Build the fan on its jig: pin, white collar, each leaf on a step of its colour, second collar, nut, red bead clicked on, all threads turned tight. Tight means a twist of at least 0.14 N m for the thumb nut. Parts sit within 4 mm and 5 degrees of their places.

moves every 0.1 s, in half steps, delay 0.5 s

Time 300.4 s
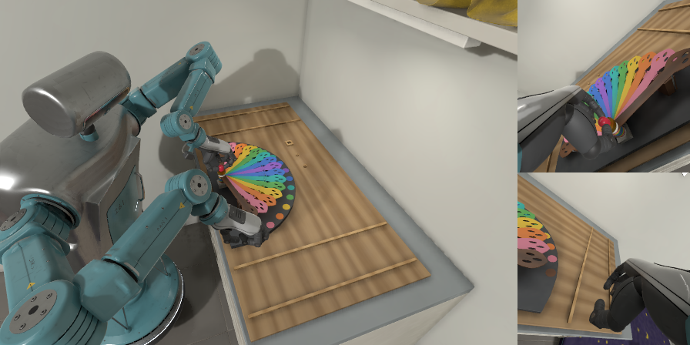C542 R492649350500600500600500493013t517527607i517567608m506543574e433604287 L470658427501600498410500456005t518468606i518440608m507457567e455593487

Lt500502500
Li500498500m500500503
L500498500t500500499m500500505
L500490500506500500500m500500505
L502480501511500500500t500497500i500503500m499499505
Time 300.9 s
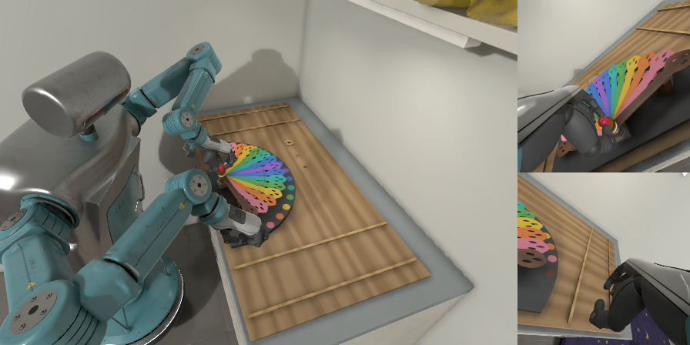C542 R492649351500600500600500493013t517527607i517567608m506543574e433604287 L470659427499600495410497457008t518470606i518438608m507457567e455594489

L500476500507500498500t500495500i500505500
L500480500503500499500i500505500
L500488500i501505500
L500496500t500498500
Lt500498500i500502500
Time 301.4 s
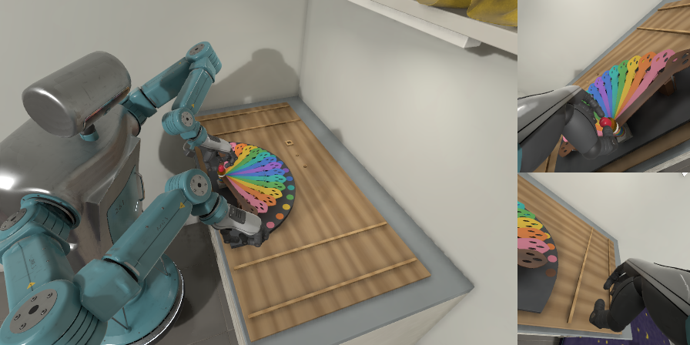C542 R492649351500600500600500493013t517527607i517567608m506543574e433604287 L470657427499600499410499456010t518471606i518436608m507457572e455592488

Lt500498500i500503500
Lt500497500i500505500
Lt500497500
Lt500497500i501505500
Lt500497500
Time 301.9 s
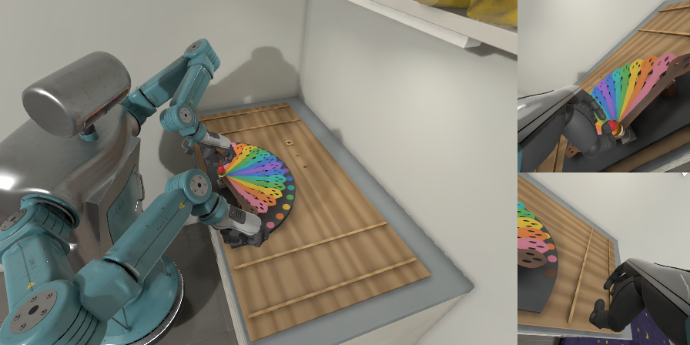C542 R492649351500600500600500493013t517527607i517567608m506543574e433604287 L470654427500600500410500456002t518466606i519442608m506456574e454590487

hold
Lt500496500
Lt500496499i500501499
Lt500499499i500503498
Lt500498498i500504498m500500497
Lt500499498
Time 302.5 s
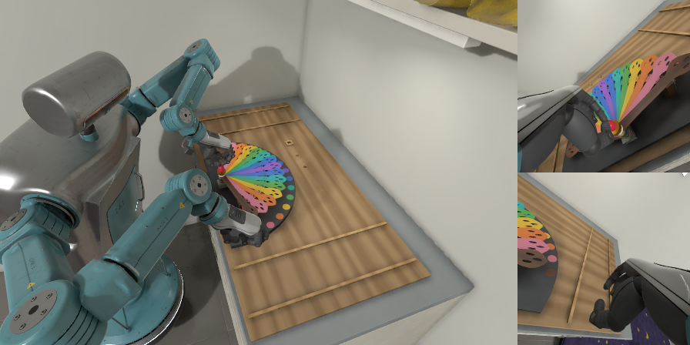C542 R492649351500600500600500493013t517527607i517567608m506543574e433604287 L470654427500600500410500456000t518461607i520448608m506456574e454590487

Lt500498499m500500497
L500504500m500500497
L500506500m500500497
L500508500
L500508500
L500510500t501495498i501504498
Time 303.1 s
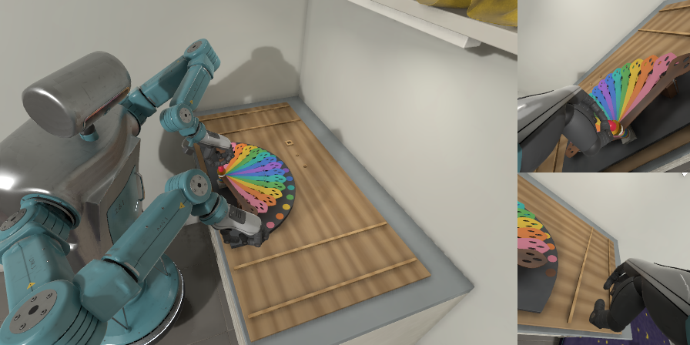C542 R492649351500600500600500493013t517527607i517567608m506543574e433604287 L470654428500600500410500456000t518460606i519449608m506456572e454590487

L500514500t502489494i502509494
L500516500t502484490i503514490m500500498
L499520502m500500497
L499522502
L497524501t503484491m500500497
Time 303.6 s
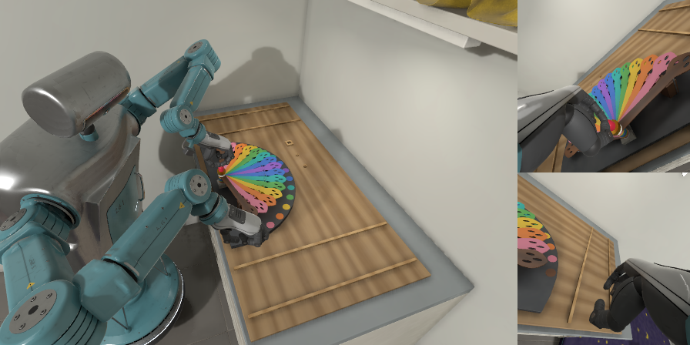C542 R492649351500600500600500493013t517527607i517567608m506543574e433604287 L470655427500600500410500456000t517461606i519450607m506456569e455591487

hold
L499522502m500499498
Lm500499498
hold
hold
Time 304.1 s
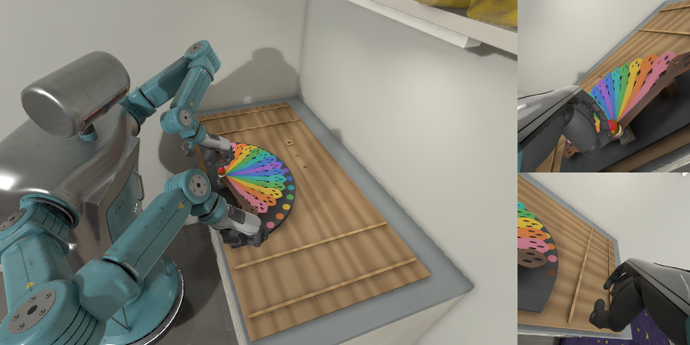C542 R492649350500600500600500493013t517527607i517567608m506543574e433604287 L470655427501600499410501456000t517460605i520450606m506456566e455592487

L499512502e500498496
L499502502i503514492
L497492501t501493500i500505500m500500502
L497478501t498513509i497483509m500501505
L499454502t498529511i496470509m500503508
L501436509t497528509i496467509m500501509
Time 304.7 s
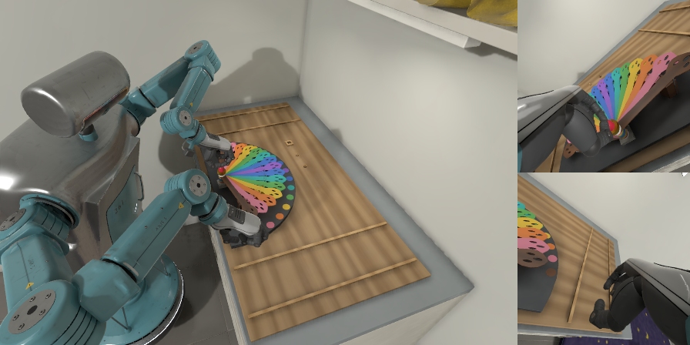C542 R492649350500600500600500493013t517527607i517567608m506543574e433604287 L470655427501600499410501456000t517460605i520450606m506455563e455592487

L504430534t497520504i498478504
L504434560t498510501m500499504
L505448584e443504585
L505462597
L505468601
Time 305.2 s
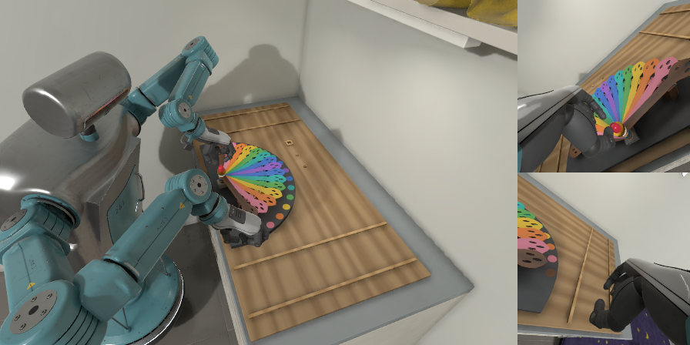C542 R492649350500600500600500493013t517527607i517567608m506543574e433604287 L470646428500600500410500456026t515482617i516424617m506458570e451587489

L504470598t502500500
L504474588
L503478572
L503486551
L502492533
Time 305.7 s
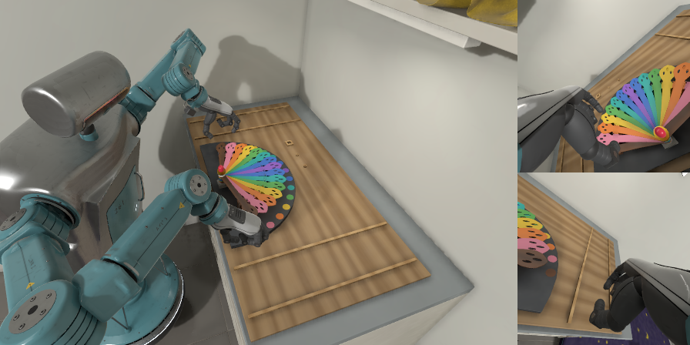C542 R492649351500600500600500493013t517527607i517567608m506543574e433604287 L471633450500600499410500456041t513492618i515415619m506457574e437591511

L502496516
hold
hold
L500500500
hold
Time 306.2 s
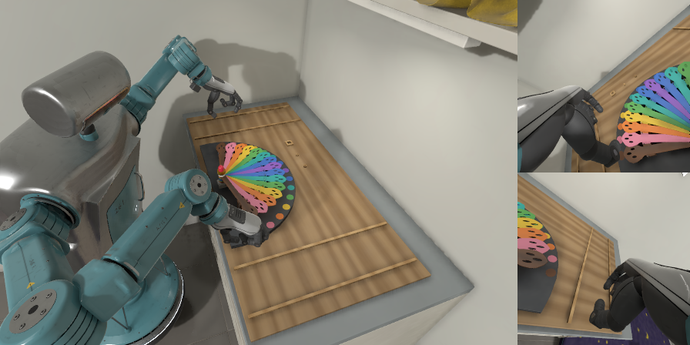C542 R492649351500600500600500493013t517527607i517567608m506543574e433604287 L472628467500600500410500456041t515491618i515415619m506457574e426599523

hold
hold
hold
hold
hold
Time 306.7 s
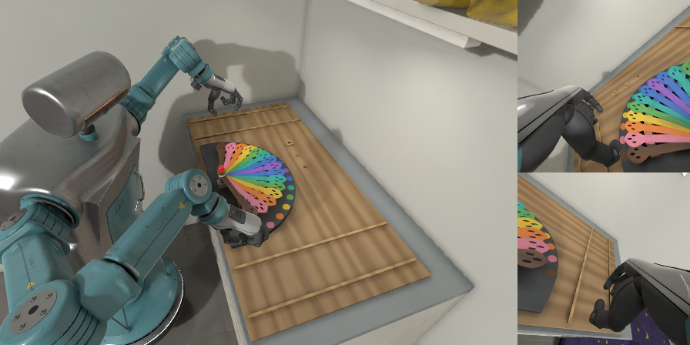C542 R492649351500600500600500493013t517527607i517567608m506543574e433603287 L472628468500600500410500456041t515491618i515415619m506457574e426600523

hold
hold
hold
hold
hold
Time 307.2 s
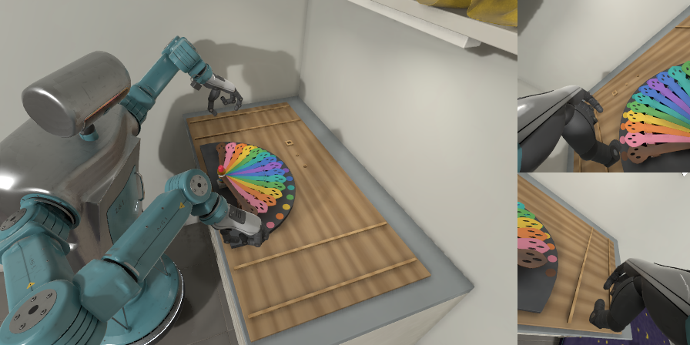C542 R492649351500600500600500493013t517527607i517567608m506543574e433603287 L472628468500600500410500456041t515491618i515415619m506457574e426600523

done
